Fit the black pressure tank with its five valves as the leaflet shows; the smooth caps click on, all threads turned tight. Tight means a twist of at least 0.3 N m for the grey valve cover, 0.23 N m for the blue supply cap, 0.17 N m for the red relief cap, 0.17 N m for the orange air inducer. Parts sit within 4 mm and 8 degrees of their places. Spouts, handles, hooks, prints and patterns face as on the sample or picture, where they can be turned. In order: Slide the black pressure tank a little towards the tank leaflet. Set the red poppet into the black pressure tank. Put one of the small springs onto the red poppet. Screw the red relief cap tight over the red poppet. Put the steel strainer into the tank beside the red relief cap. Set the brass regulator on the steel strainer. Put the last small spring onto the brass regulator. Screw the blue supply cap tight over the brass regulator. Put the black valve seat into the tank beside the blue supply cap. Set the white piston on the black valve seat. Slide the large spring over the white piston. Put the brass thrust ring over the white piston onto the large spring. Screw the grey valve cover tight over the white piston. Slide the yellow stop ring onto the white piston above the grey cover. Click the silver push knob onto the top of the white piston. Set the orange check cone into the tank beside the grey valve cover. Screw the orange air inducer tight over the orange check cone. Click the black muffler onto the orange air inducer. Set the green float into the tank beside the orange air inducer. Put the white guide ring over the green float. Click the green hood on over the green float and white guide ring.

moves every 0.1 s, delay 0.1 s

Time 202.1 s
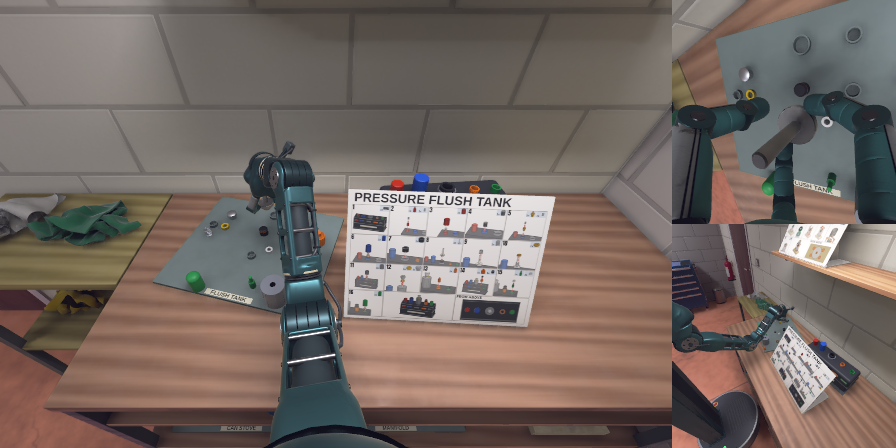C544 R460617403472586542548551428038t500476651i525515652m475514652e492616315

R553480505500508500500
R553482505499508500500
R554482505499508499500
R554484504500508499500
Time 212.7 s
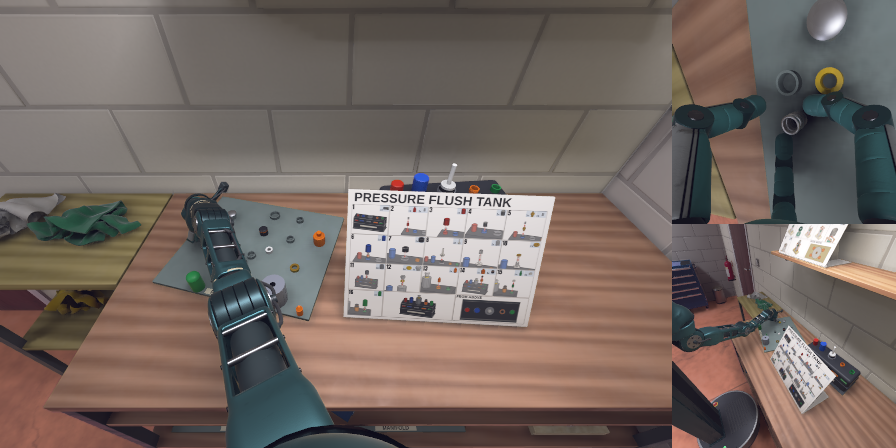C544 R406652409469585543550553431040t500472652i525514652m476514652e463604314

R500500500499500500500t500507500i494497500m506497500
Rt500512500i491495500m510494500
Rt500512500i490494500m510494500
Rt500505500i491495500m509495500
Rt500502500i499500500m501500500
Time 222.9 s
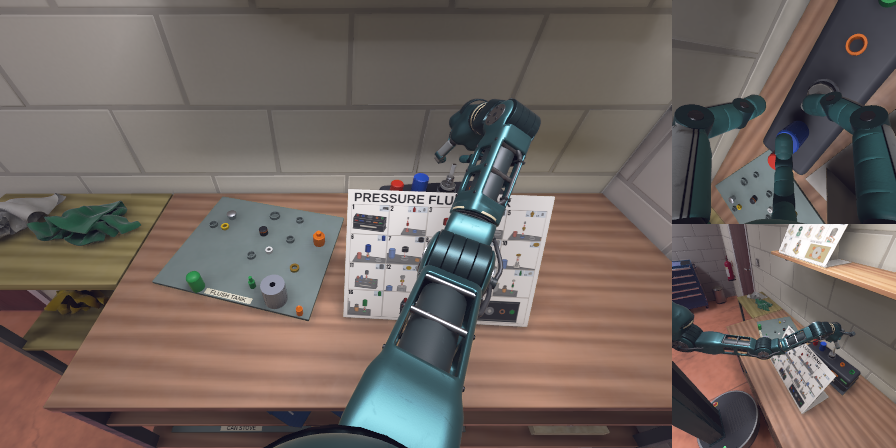C544 R568593415499585552501552415040t500472652i525514653m475514653e540584320

R447493492498492500500
R444498491497491500500
R444501491497491500500
R445503490498491500500
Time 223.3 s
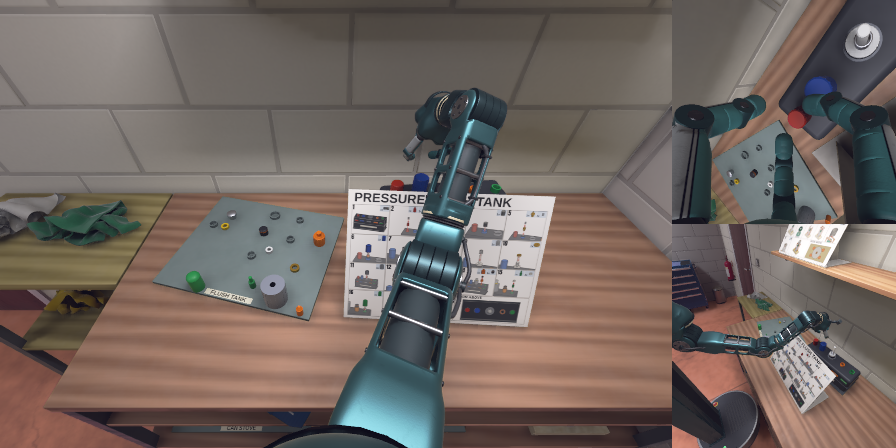C544 R548591412494587550511550414040t500472652i525514653m475514653e533590321

R445503489498491500500
R445504488498490500500
R445505487498490500500
R445505485498490500500
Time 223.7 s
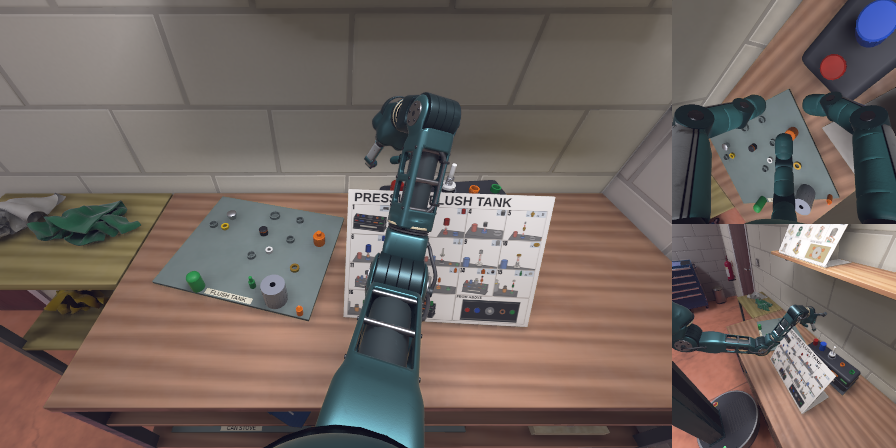C544 R522593407488588546524548415040t500472652i525514653m475514653e521599322

R446505485497490500500
R447506484497489500500
R447506483498489499500
R447507481498489499500
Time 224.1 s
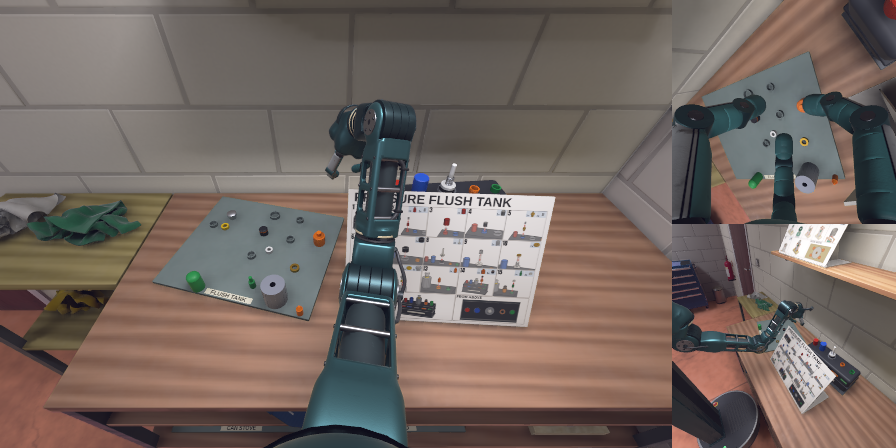C544 R502595401482589542535545418040t500472652i525514653m475514653e513602322

R448507480498490499500
R448508478498489500500
R449508477498489500500
R450509476498489499500
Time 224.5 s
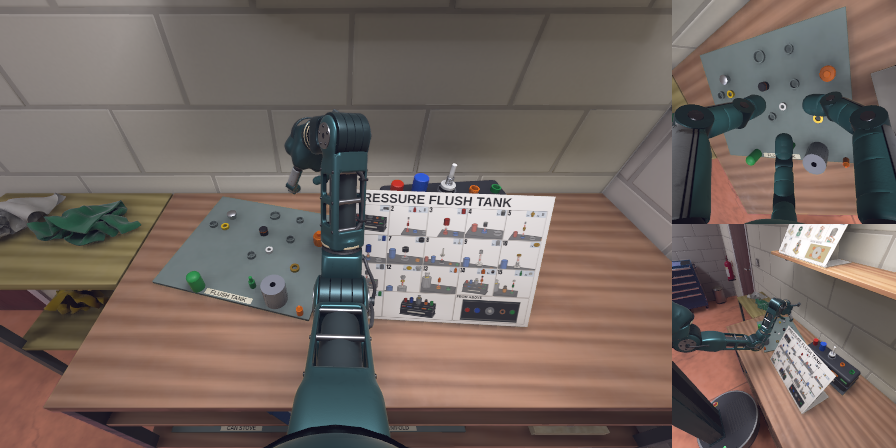C544 R479598392478590536548543424040t500472652i525514653m475514653e501607321

R450509476498489499500
R451510475498488499500
R451510474498488499500
R453511472498488499500
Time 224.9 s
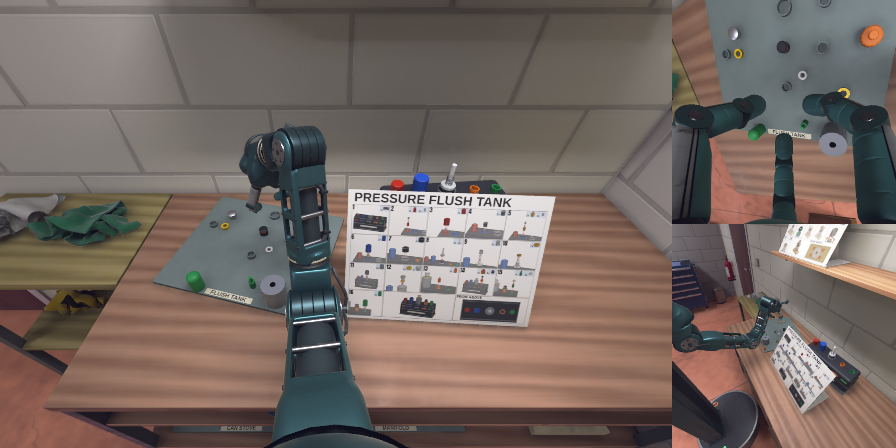C544 R458602382474592530561540432040t500472652i525514653m475514653e490612318

R453511471498488499500
R454511470499488499500
R454512469499488499500
R455512468498488499500
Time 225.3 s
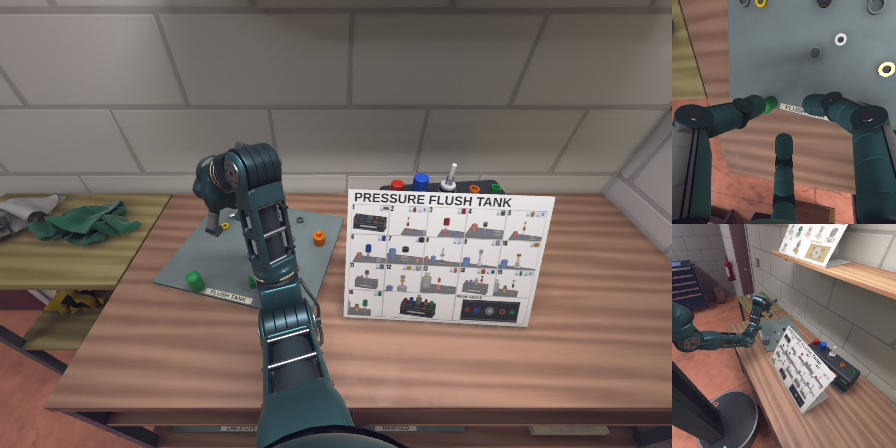C544 R438607369471593524573537442040t500472652i525514653m475514653e480615313

R456512468498488498500
R456512467499488498500
R457513466499487499500
R458514466499488499500
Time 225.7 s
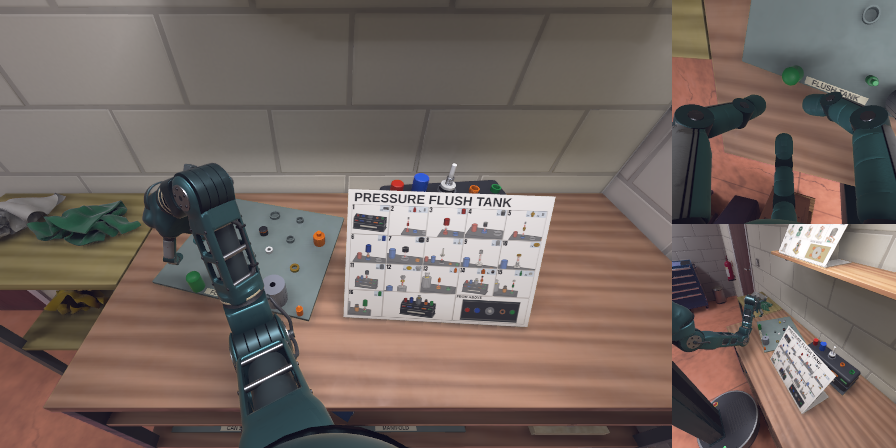C544 R417613354470594516584534458040t500472652i525514653m475514653e467619304

R458515466499488499500
R459517466499488499500
R463518468499489499500
R472518475499492499500
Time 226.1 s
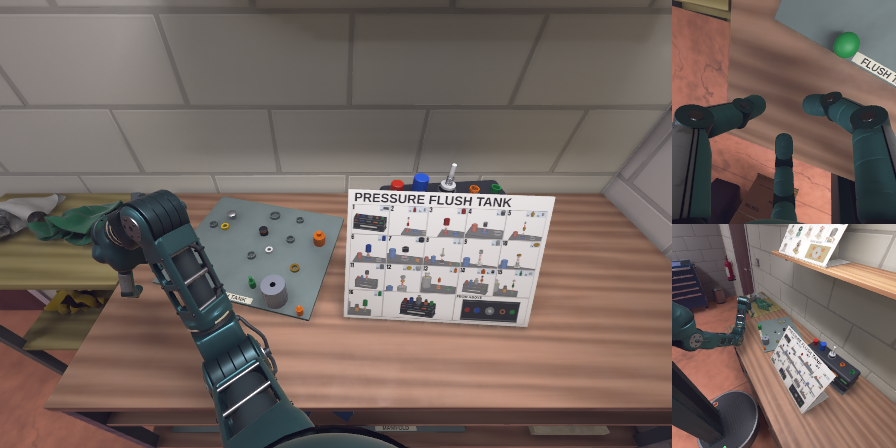C544 R402619341470595510590532470040t500472652i525514653m475514653e461621298

R481517483500494499500
R491511492
hold
hold
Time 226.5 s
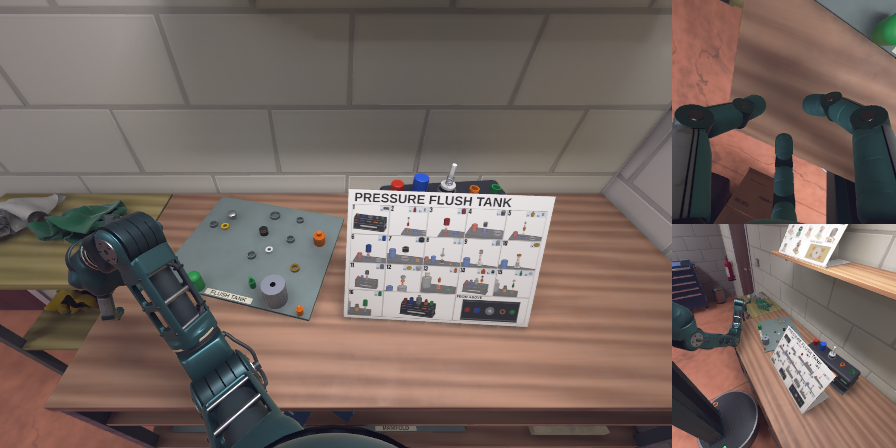C544 R395625335471595508592531477040t500472652i525514653m475514653e458624293

hold
hold
B499500499
B492500494
B479500484
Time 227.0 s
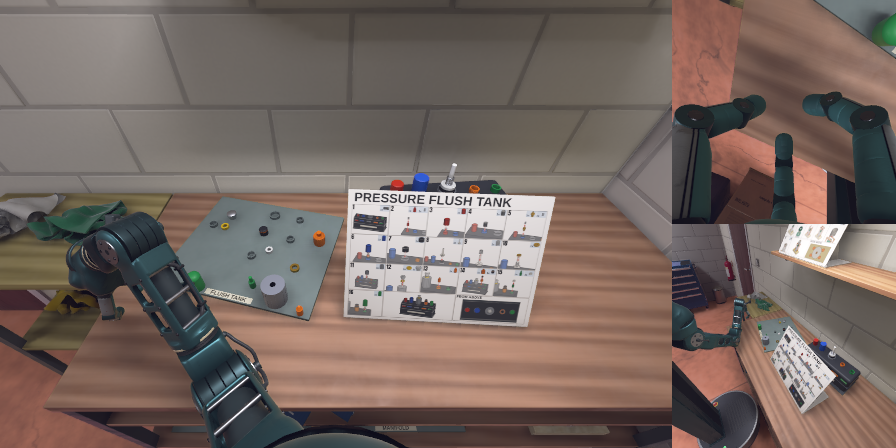C544 R395625335470595508592531477040t500472652i525514653m475514653e458624292

B464501472
B452502462
R501497496 B444502457
R501499498 B439502455
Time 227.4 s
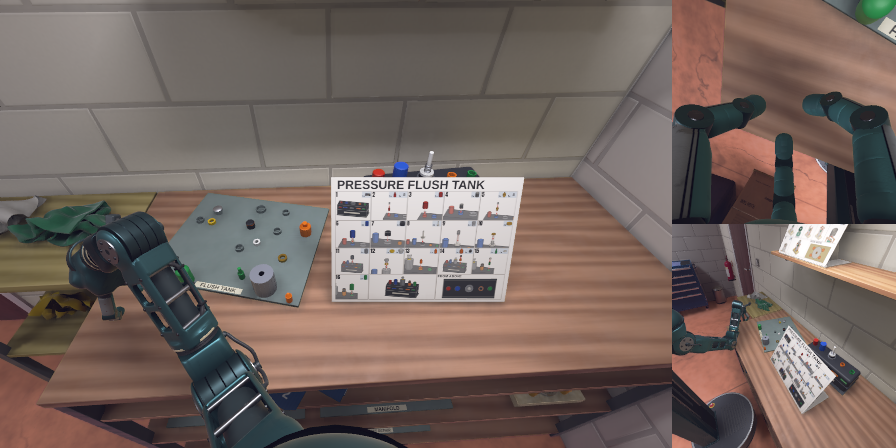C544 R395625335470595508592531477040t500472652i525514653m475514653e458624292

B440502454
B445502456
B455502464
B467501475
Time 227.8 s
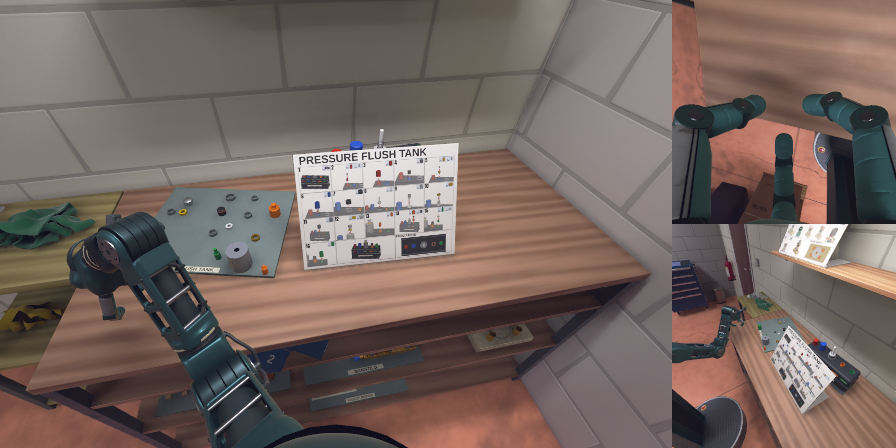C544 R395625335470595508592531477040t500472652i525514653m475514653e458624294

B482501487
R498502503 B498500494
B514500491
B529500480
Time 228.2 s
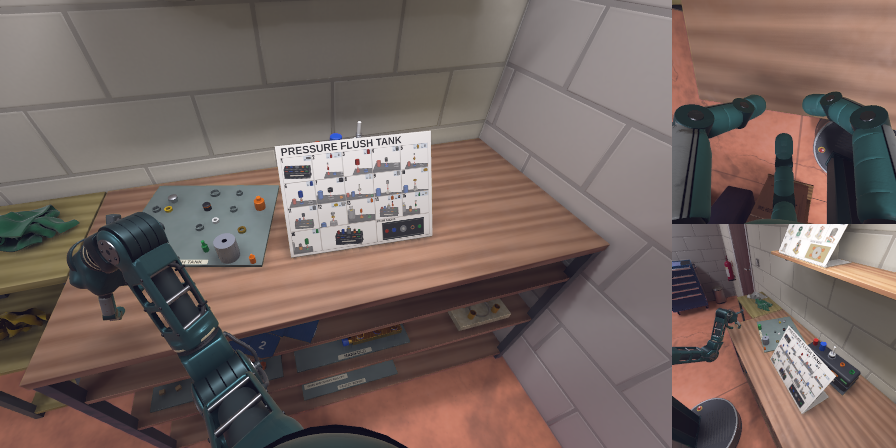C544 R395625336470595508592531477040t500472652i525514653m475514653e458624295

R502501504 B542499468
R502501504 B552498459
B558498456
B561498456
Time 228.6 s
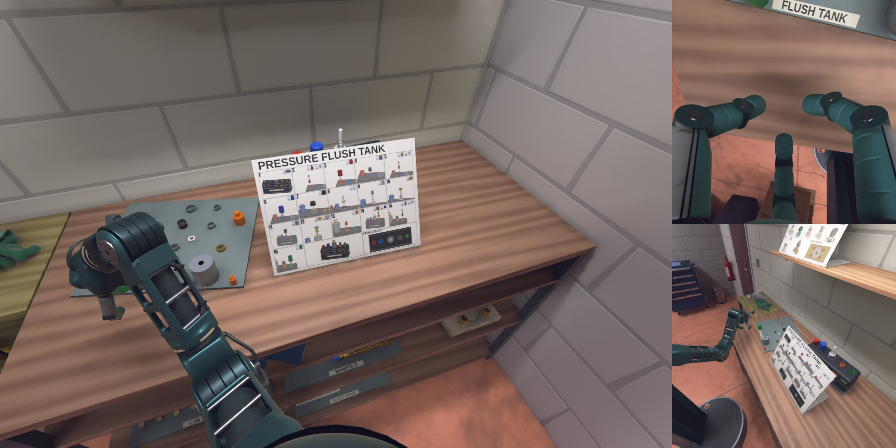C544 R395625335470595508592531477040t500472652i525514653m475514653e458624293

B560498456
B555498458
B547498465
B535499474
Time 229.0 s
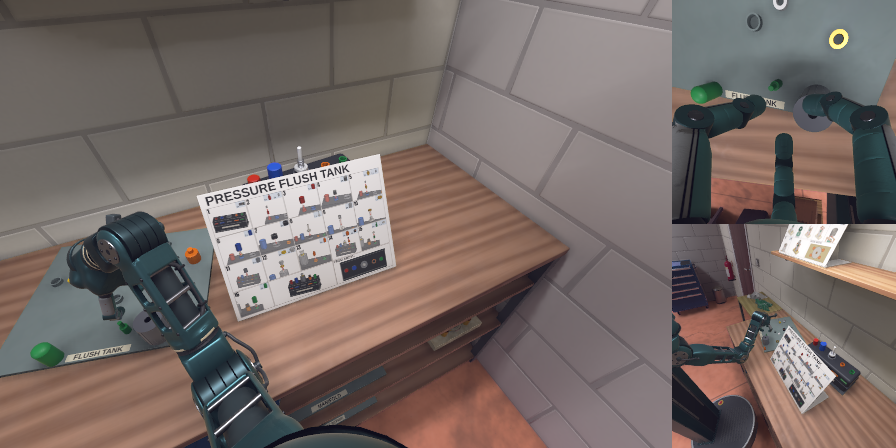C544 R395625335470595508592531477040t500472652i525514653m475514653e458624292

B521499486
R499498496
R499498495
hold
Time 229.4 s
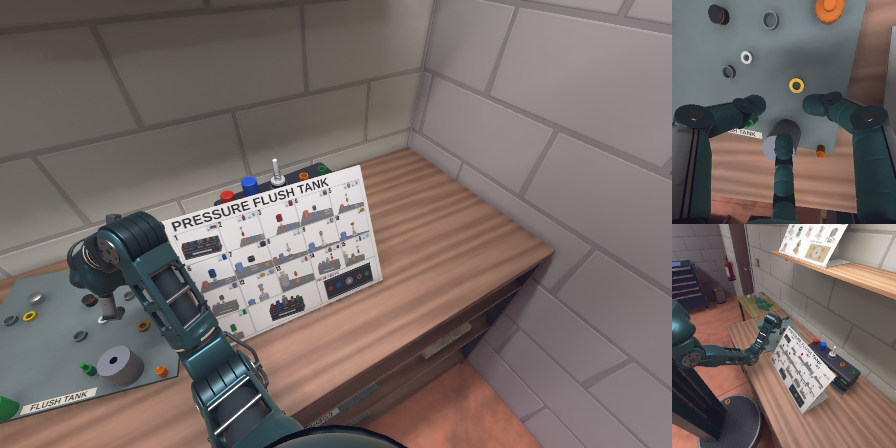C544 R395625335470595507592531477040t500472652i525514653m475514653e458624292

R500500499500500500500
hold
hold
hold
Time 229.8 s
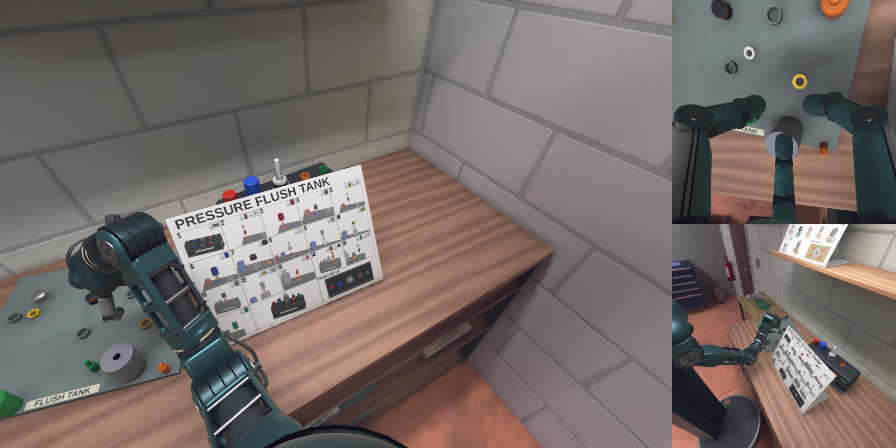C544 R395625335470595508592531477040t500472652i525514653m475514653e458624293

hold
R501506500
R501515501
R502527502
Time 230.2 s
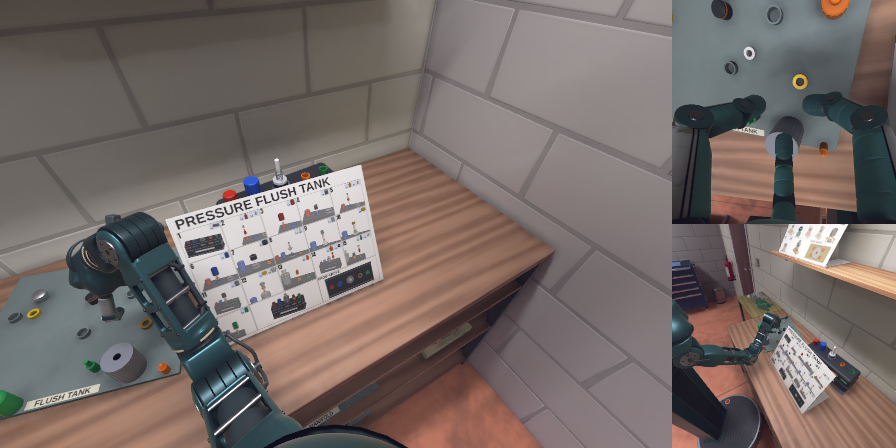C544 R395626335470595508592531477040t500472652i525514653m475514653e458624293

R502535502
R503541501500501500500
R502540501
R502532501
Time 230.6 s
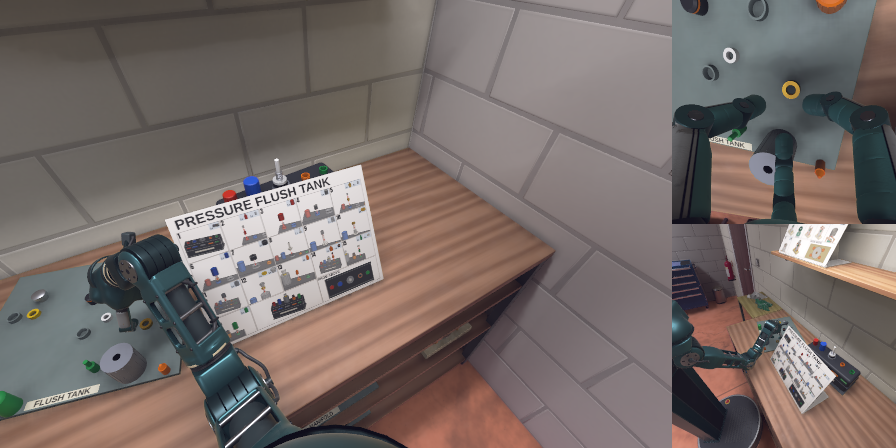C544 R396639336470595508592531476040t500472652i525514653m475514653e463630288

R501523501
R501512500
hold
hold
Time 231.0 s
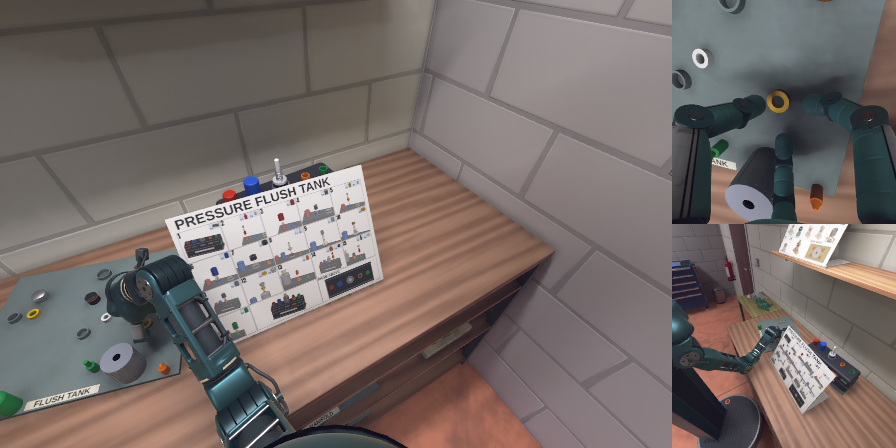C544 R396650336470595508592531476040t500472652i525514653m475514653e467634284

hold
R492503502
R485507504
R484509504
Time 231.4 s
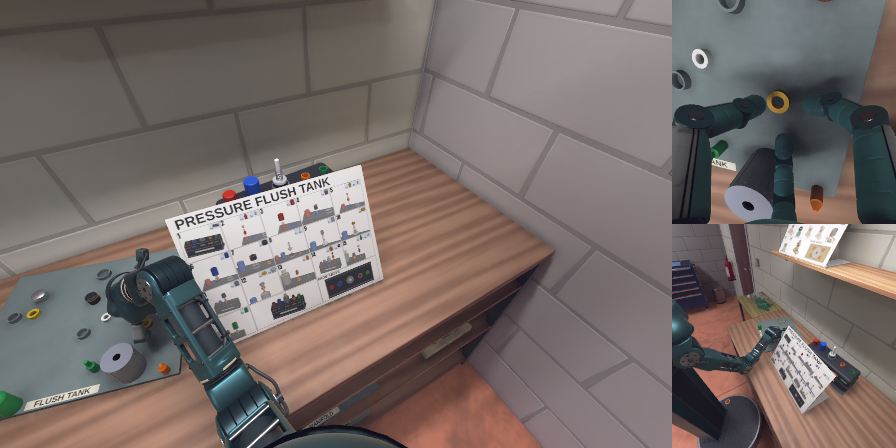C544 R395650336470595508592531476040t500472652i525514653m475514653e466634284

R487508504
R493505502
hold
hold
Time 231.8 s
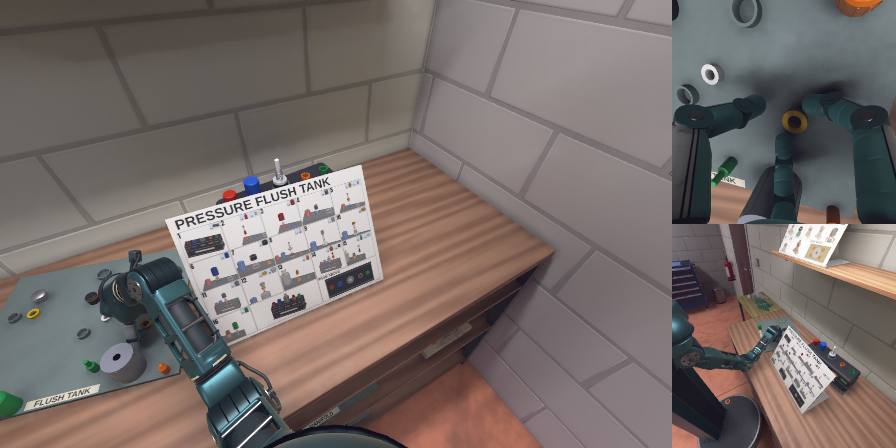C544 R390653338470595508592530476040t500472652i524514653m475514652e464632285

R500502500500501500500t500505500i495497500m505497500
Rt500511500i490494500m510494500
Rt500509500i492496500m508495500
R500502500t500503499i495497498m505497498
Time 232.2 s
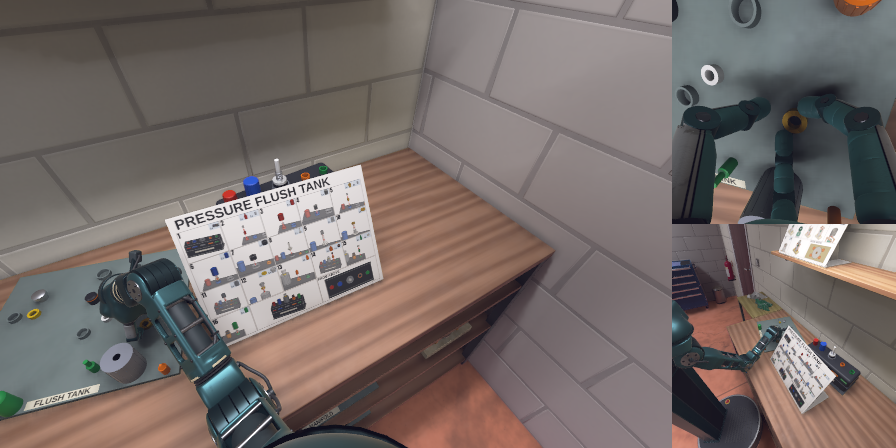C544 R390653338470595508592531475024t500481652i518511653m482511653e463632285

Rt500504497i492495495m508496495
R500502500500499500500t500505497i489494494m510494494
hold
R500500500500500500500
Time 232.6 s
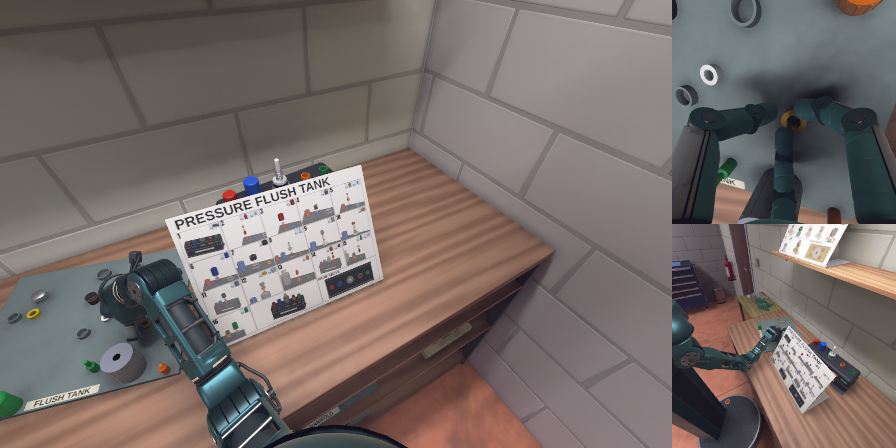C544 R390654338470595508592531476019t500485650i517510651m483510651e464632285

Rt500498501i495497498m505497498
R500498500
R500488501
R500474501m505497498
R500460504500501500500t500501500i494497498m505497498
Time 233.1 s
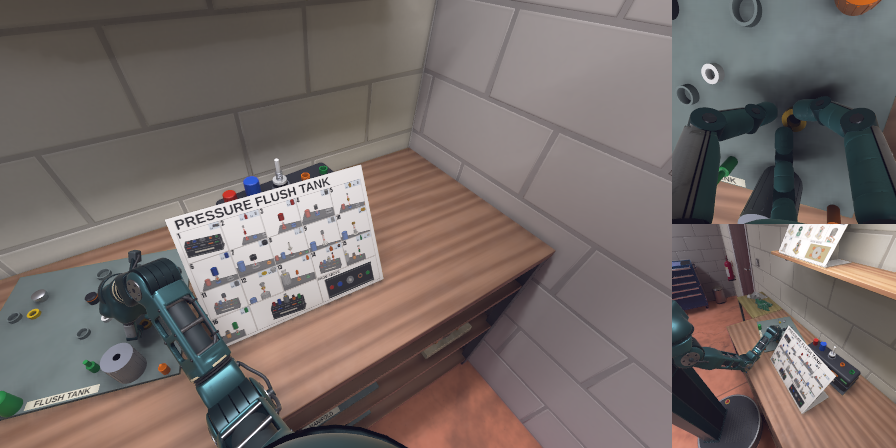C544 R390650338470595508592531476019t500484650i516509651m484509651e462631286

R501452506500502500500t500502499i493496497m506496497
R503447512500503500500t500503499i492495497m508496497
R504447517500504500500t500503499i491495496m509495496
R506451524500505500500
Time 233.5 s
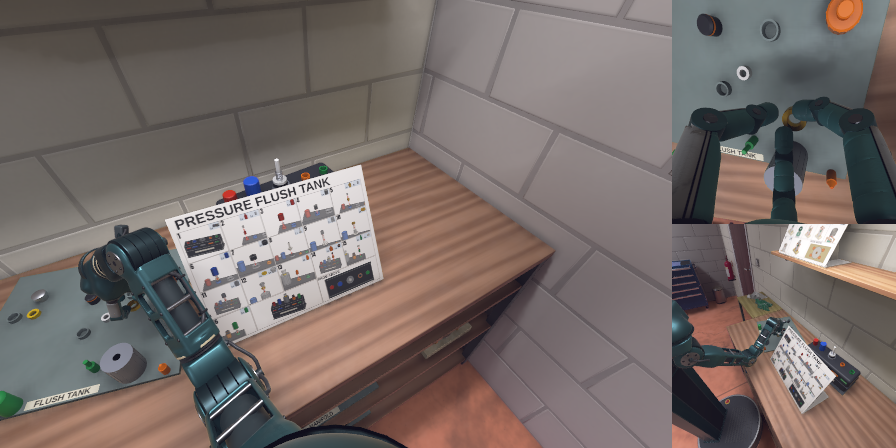C544 R390633341470595509591531473017t500486650i515509652m484509651e458625292

R508455530500507500500i491495495
R511460537500508500500
R513465542500509500500
R515469544500510500500
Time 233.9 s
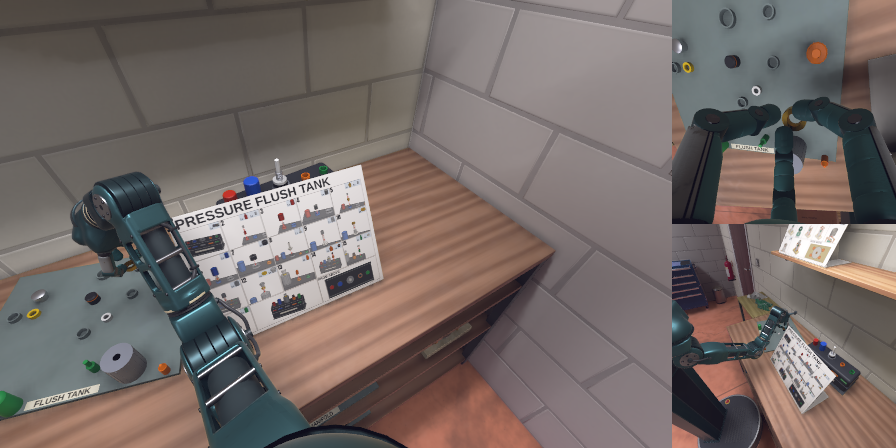C544 R394614353471595512588531465016t500488649i515509652m484509651e455611303

R517472545500510500500
R520474545501510500500
R523476545501511500500
R527477544501511501500
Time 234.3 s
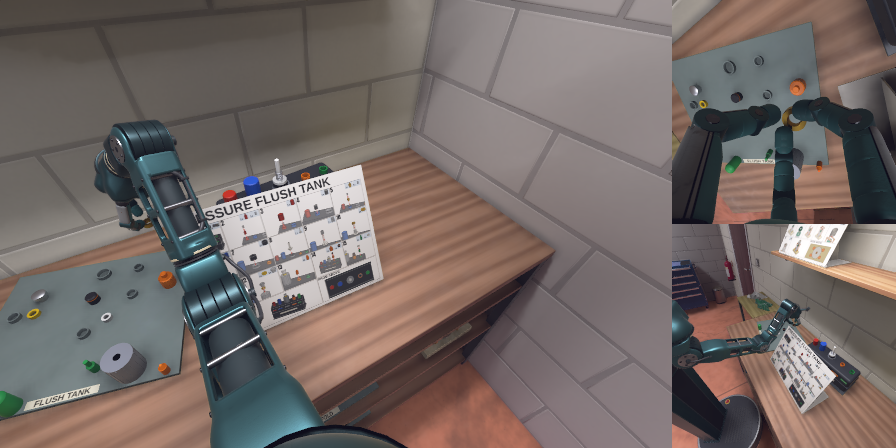C544 R401602372474595515583530453016t500488649i515509652m484509651e457597314

R530479542500511500500
R533482541500511500500
R535485539501511500500
R539488537501511500500
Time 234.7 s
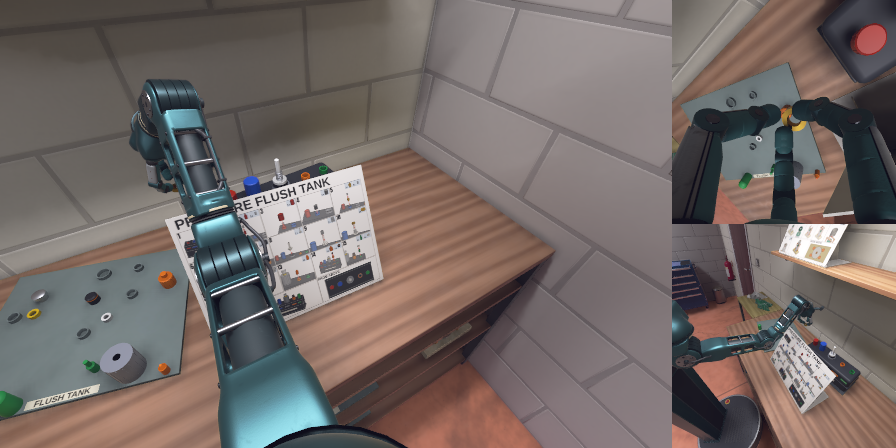C544 R414593390476595519574530440016t500488649i515509652m484509651e463585322

R542490535501511500500
R545494532501511500500
R547497529500511500500
R548500526500511500500
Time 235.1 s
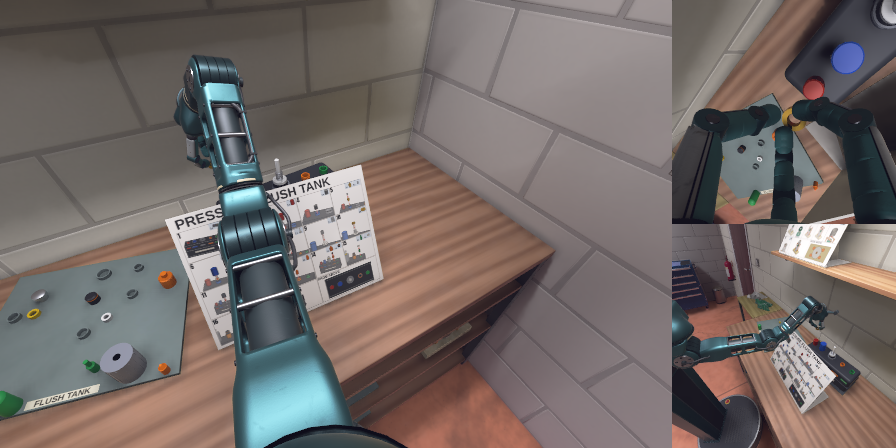C544 R431589405480595523563531429016t500488649i515509652m484509651e472577327

R550503524500512500500
R550507522501512500500
R548510519501511500500
R536514514500508500500
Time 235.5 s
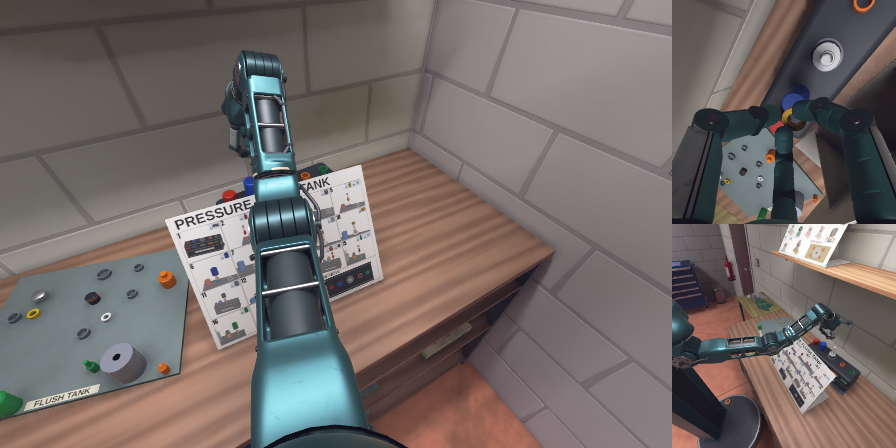C544 R453590415484595526550531419016t500488649i515509652m484509651e482575330

R523515508500505500500
R510511503
hold
hold
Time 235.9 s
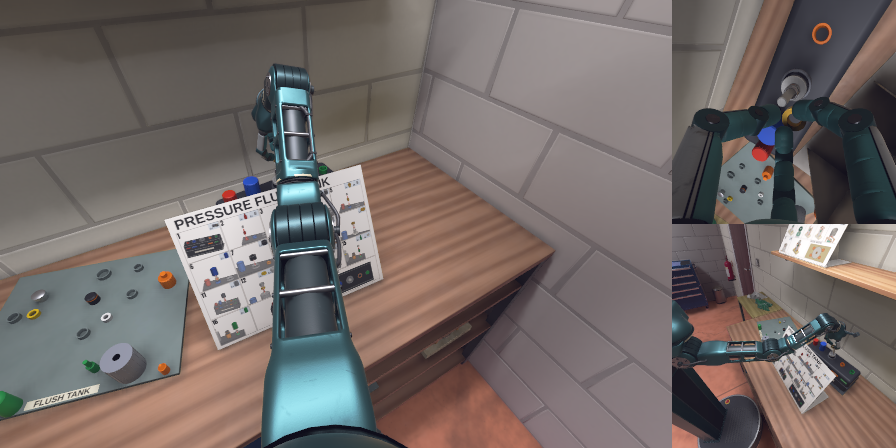C544 R464596419485595527543531415016t500488649i515509652m484509651e487578331

hold
R500500500
hold
hold
hold
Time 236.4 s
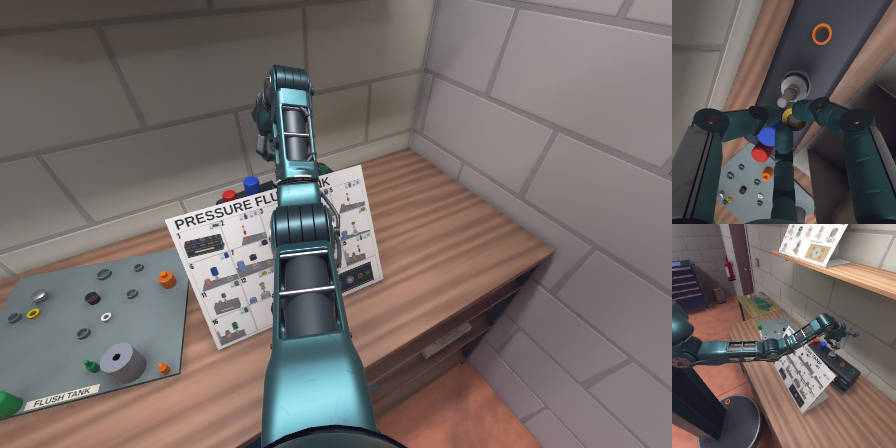C544 R464596419486595528543531415016t500488649i515509652m484509651e487578331

hold
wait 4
R496502507
R492505513
R492508511
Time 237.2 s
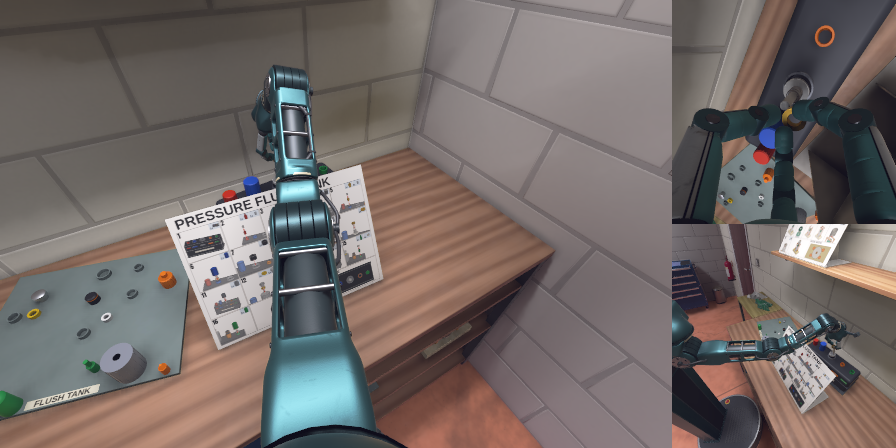C544 R463596421486595528543531415016t500488649i515509652m484509651e487577331

R496511506
R498516502
R500521500
R500522500
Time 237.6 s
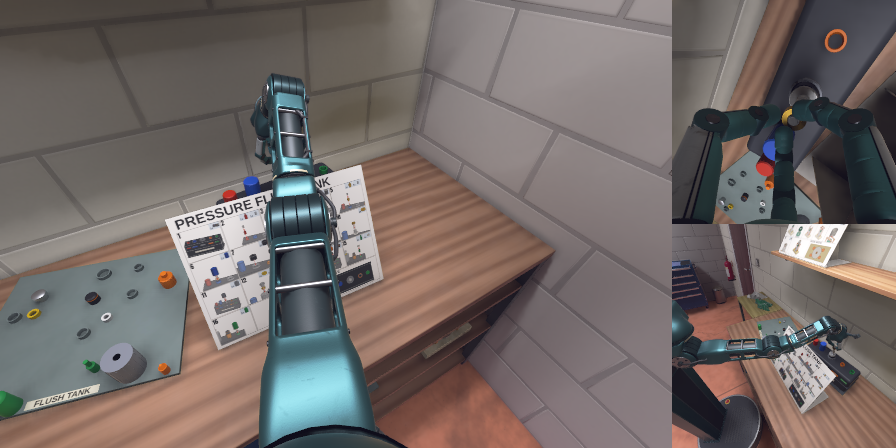C544 R461603423486595527543531415016t500488649i515509652m484509651e486576331

R500518501
R500510500
hold
hold
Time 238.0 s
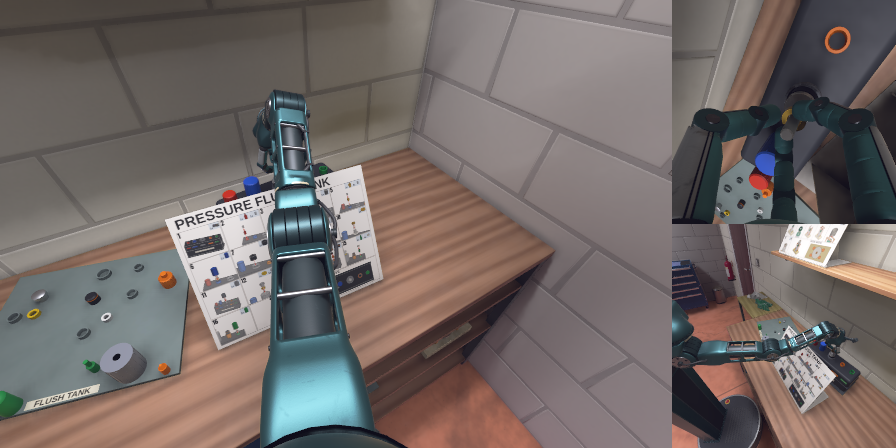C544 R461607424485595528543532416016t500488649i515509651m484509651e486579331

hold
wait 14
Rt500497501i494497497m506497497
Rt500485503i506504500m494503500
R500503500499501499500t500472503i520511501m481511501
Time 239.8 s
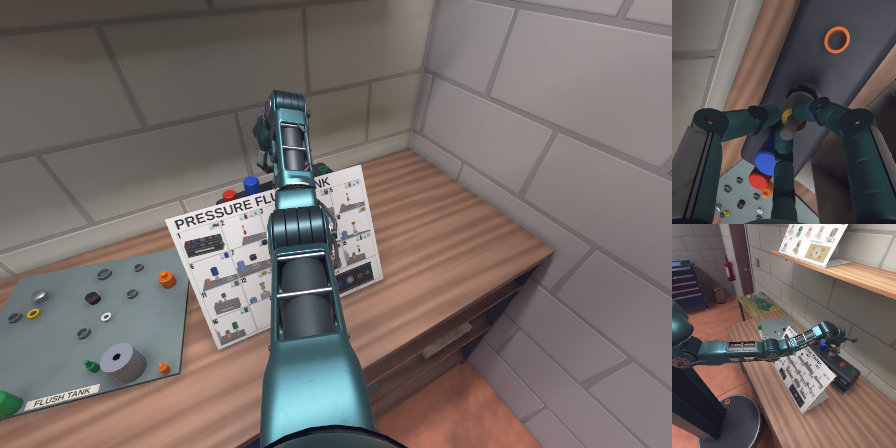C544 R461607424485595528543532416017t500486650i515509651m484509651e486579331

Rt500471502i524514501m476514501
R499500500500501500500i520512501m480511501
R500499500i510506500m490506500
hold
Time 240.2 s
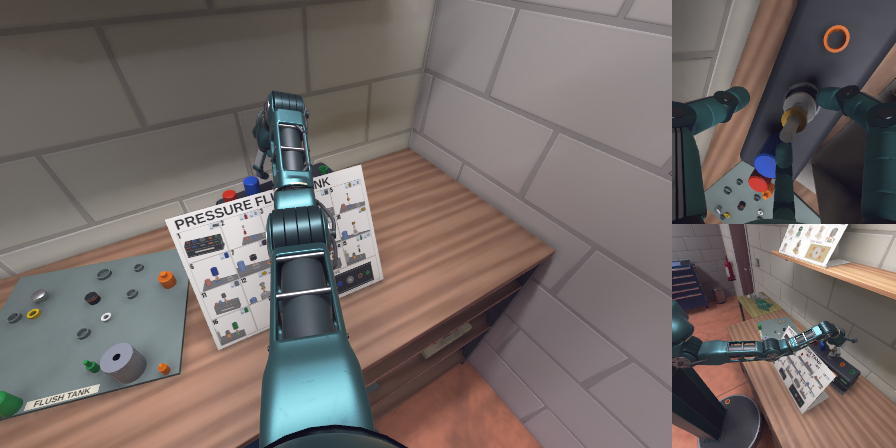C544 R461608423486595528542531415074t500455652i539523652m461523652e486579330

R501498500500501500500
R500490500
R500480499501500500500
R499471499
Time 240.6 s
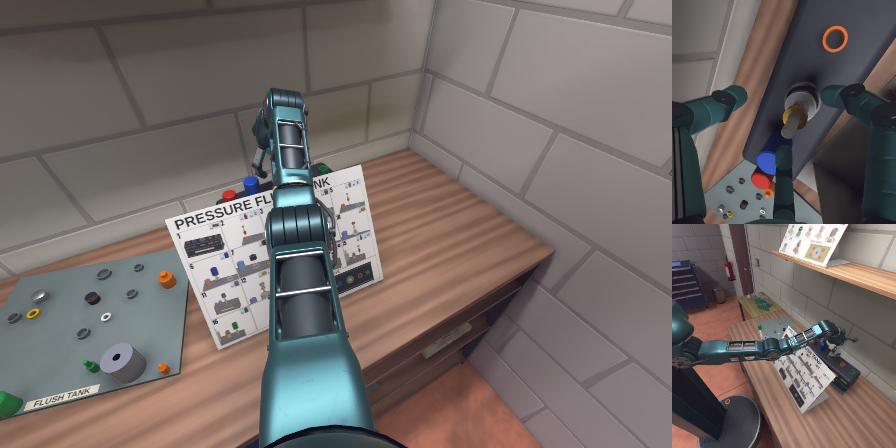C544 R461606423487595528542531414076t500454652i540523652m460523652e486579330

R497469497501499501500
R490478491502498501500
R483491484503496502500
R474503476505494503500
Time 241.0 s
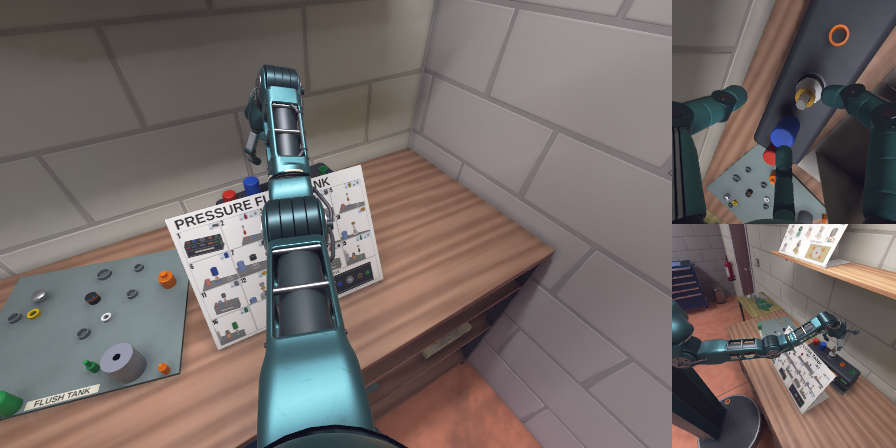C544 R457595420484594531544535417076t500454652i540523652m460523652e484578330

R468509471506492503500
R465512467506491504500
R465511467505491504500
R467512469505491504500
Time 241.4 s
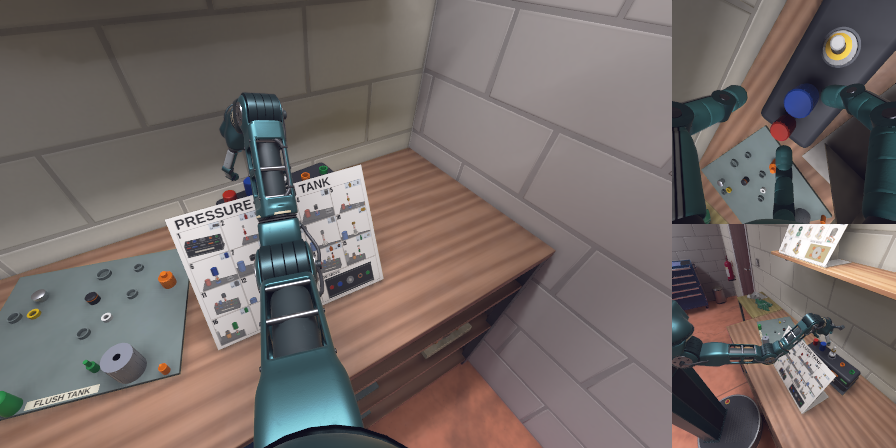C544 R445599409476590536550543425076t500454652i540523652m460523652e480593325

R471513474504492504500
R480516482503494503500
R490517491
R496512497500499501500
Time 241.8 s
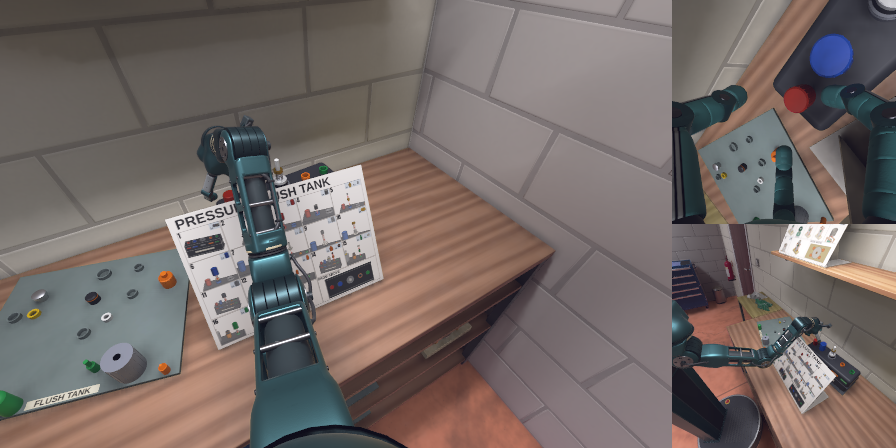C544 R434604399469587539555550433076t500454652i540523652m460523652e477606319

hold
hold
hold
R500499500
R500495500e500495500
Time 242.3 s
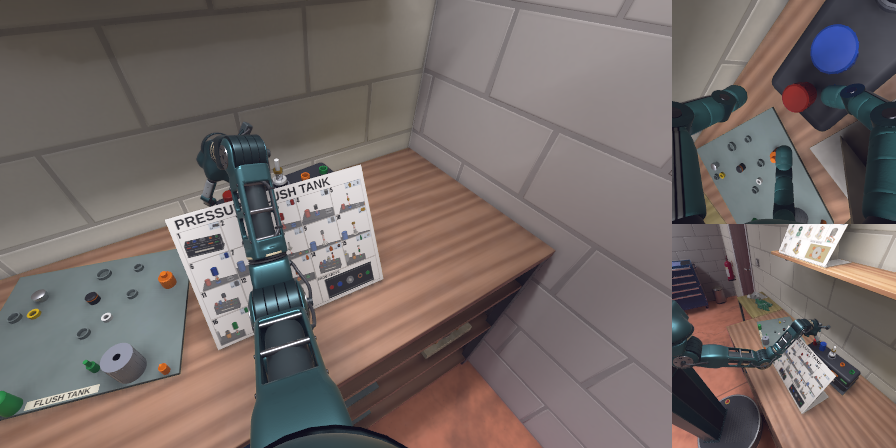C544 R433607399468587538555550433076t500454652i540523652m460523652e477608317

R500487500e500487500
R500478500e500480500
R500474499e500477501
R500475499e500477501
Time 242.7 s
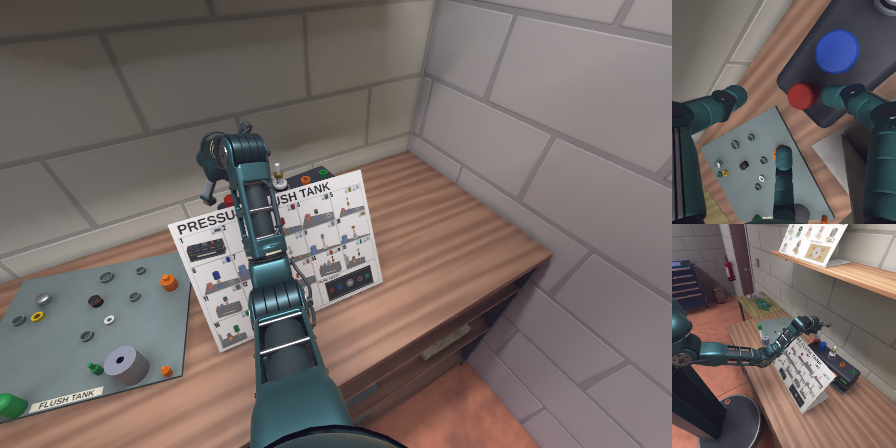C544 R433606399468587538555550433076t500454652i540523652m460523652e476608317

R500478500e500479500
R500484500e501482499
R500492500e501490498
Re501497498
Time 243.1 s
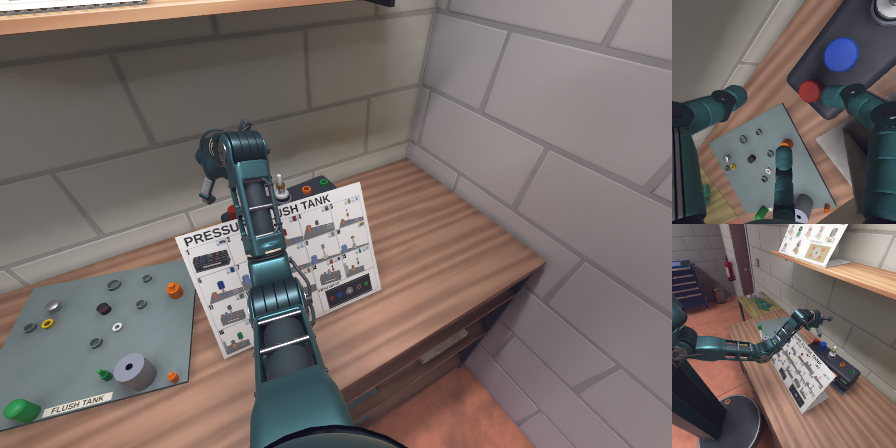C544 R433605399468587538555550433076t500454652i540523652m460523652e476607318

hold
hold
R493495497501498500500
R484492492501496500500
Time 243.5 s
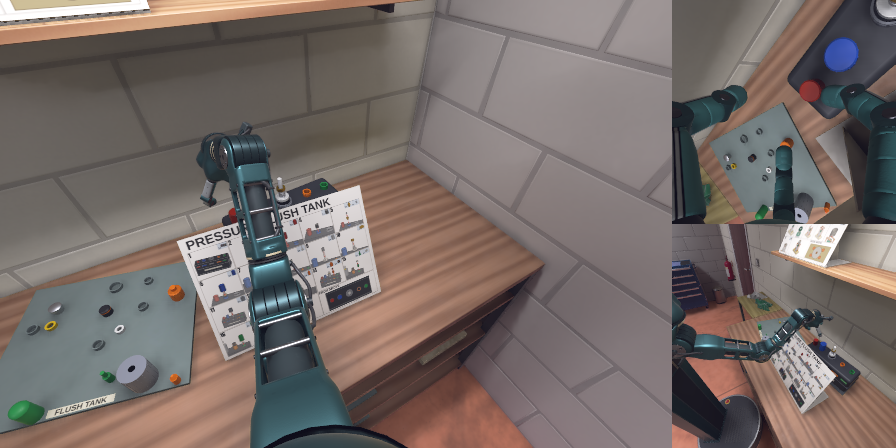C544 R433606399468587538555550433076t500454652i540523652m460523652e476608317

R471497484500493500500
R461506478500490500500
R455514474500489500500
R455517472500489500500
